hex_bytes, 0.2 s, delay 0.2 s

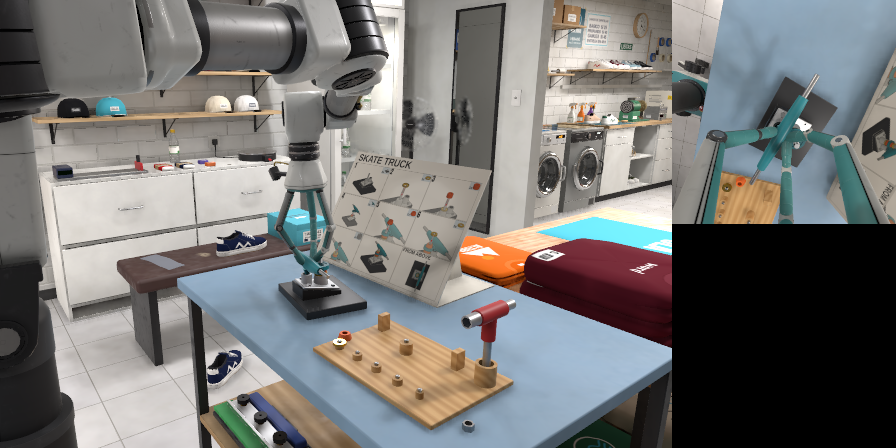R -53 342 1024, 4 100 0, 91 -4 41, 10, tips 0 -18 198, 4 7 197, -4 7 197. Base. Camera 437, 0 25 97, 100 0 0

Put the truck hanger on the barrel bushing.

800800800800800800F9580072B83E90189B85D6FD89B85D800800800
